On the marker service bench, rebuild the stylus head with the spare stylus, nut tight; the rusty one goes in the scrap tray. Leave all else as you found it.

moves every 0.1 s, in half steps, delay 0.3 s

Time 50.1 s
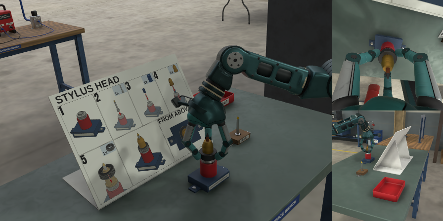C526 R522622448500600500588499547040t500471652i525514652m475514652e602579451

R500494500i478487489m522487489
hold
Rt500519492
hold
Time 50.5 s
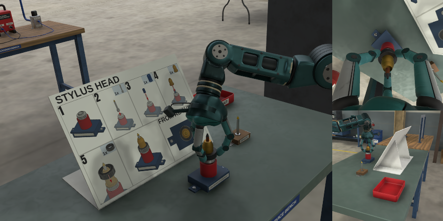C526 R522622448500600500549500587038t500473652i524514651m476514651e596572455

hold
Ri478486489m522487489
hold
hold
R503498500
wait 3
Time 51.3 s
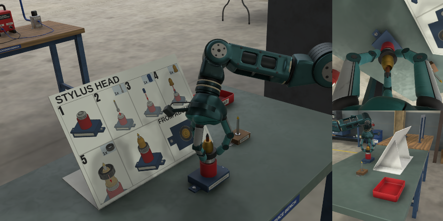C526 R522621448500600500549500587038t500473652i524514651m476514651e596572455

R500490500
R500478500t500518492i479486489m521487489
R500462500
R500450500
R500436500i478486489m521487489
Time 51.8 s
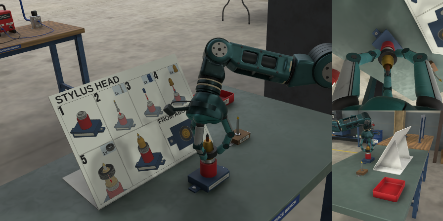C526 R522620448500600500549500587038t500473652i524514651m476514651e596572455

R501430501i478486488m522487489
R504440504500504500500t500519492i478486488m522486489
R512456511500508500500i478486488m522486489
R526474528500518500500i478486489m522486489
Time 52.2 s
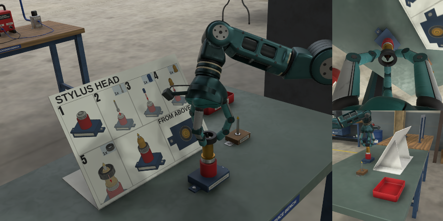C526 R522606448500600500549500587038t500473652i524514651m476514651e594569456

R541488542501530499500i478486489m522486489
R551498548500536497500i479486489m521487489
R552500550499536499500t500518492i479486489m521487489
R551506551500536500500i479486489m521487489
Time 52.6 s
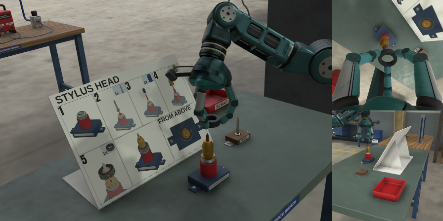C526 R526600452499600500558500582038t500473652i524514651m476514651e595570457

R549518550501536499500i479486489m521487489
R545544543501532499500i479485488m521486489
R536570535500526500500t500519492i478485488m521486489
R523590522500516500500i478485488m522486489
